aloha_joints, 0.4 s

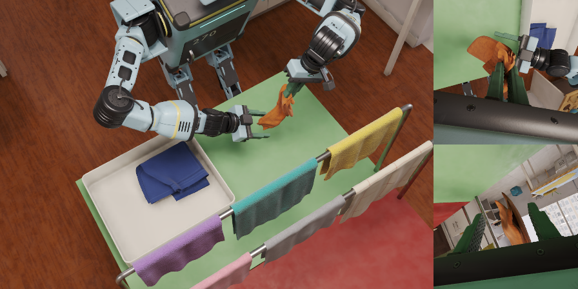R joints 127 42 -128 118 143 -1 138, 463 -40 966, 23 83 -51, -89 39 23, 65. L joints 113 15 -58 79 100 -102 54, 507 11 1162, -11 -41 -91, -23 -88 42, 8. Torso joints 443. Base. Camera 1141 -568 2372, -43 22 -87, 52 85 -4
[1.964, 0.268, -1.015, 1.383, 1.753, -1.780, 0.936, 0.07, 2.220, 0.737, -2.242, 2.067, 2.496, -0.018, 2.412, 0.59, 0.443, 0.000, 0.000, 0.000]

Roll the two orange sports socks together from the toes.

[1.963, 0.268, -1.015, 1.383, 1.753, -1.781, 0.935, 0.07, 2.225, 0.734, -2.240, 2.064, 2.498, -0.022, 2.415, 0.09, 0.443, 0.000, 0.000, 0.000]
